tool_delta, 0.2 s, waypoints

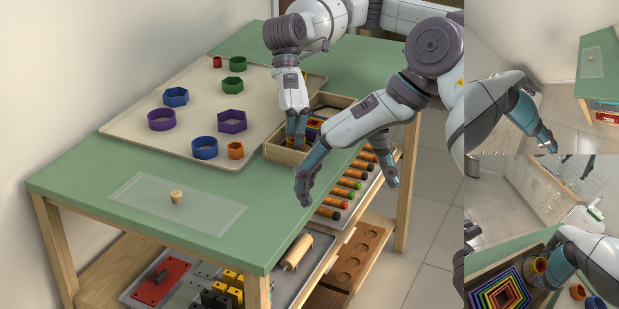R 104 792 1278, -1 100 0, -3 0 -100, 25, tips 21 25 153, 22 86 155, 9 55 79. L 147 586 799, 0 100 0, 99 0 13, 119, tips 22 14 152, 30 -130 154, 6 -130 154. Base. Camera 843, -3 54 84, 100 6 0

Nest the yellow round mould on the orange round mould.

R500500504500500500485t500510498i501489498m500500500 L500500500 B500500500
